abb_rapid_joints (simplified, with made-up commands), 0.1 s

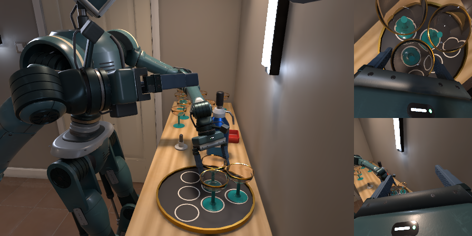R joints -7 59 45 108 -54 66 -58, 418 -396 481, 68 73 -7, 71 -64 28, 110. L joints 64 15 -88 85 -125 62 26, 493 -49 93, 28 -30 -91, -75 -66 -1, 103. Torso joints 483. Base. Camera 517 -821 588, -19 91 -37, 98 20 -1
T_ROB_R: MoveAbsJ [-7.3,58.6,45.3,107.8,-54.5,66.1,-58.5], v10, fine, tool0;
T_ROB_R: g_MoveTo 110.0;
T_ROB_L: MoveAbsJ [64.1,14.9,-88.1,85.3,-125.5,61.7,26.3], v10, fine, tool0;
T_ROB_L: g_MoveTo 103.4;
Set_torso [483.1];
Set_base [0.0,0.0,0.0];

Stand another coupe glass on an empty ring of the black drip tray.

T_ROB_L: MoveAbsJ [64.2,14.9,-88.0,85.4,-125.4,61.9,26.4], v10, fine, tool0;
Set_base [-0.2,0.0,0.0];
